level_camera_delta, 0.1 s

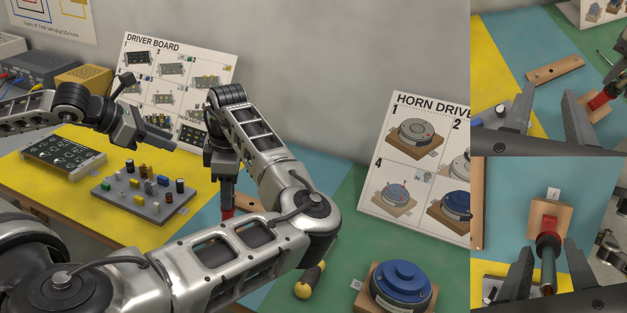R -11 542 678, 0 100 0, -11 0 -99, 35. L -139 475 780, 78 56 27, 33 0 -95, 31. Base. Camera 691, 0 55 84, 100 -1 0

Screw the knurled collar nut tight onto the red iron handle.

R500500500500445500500 B500500500
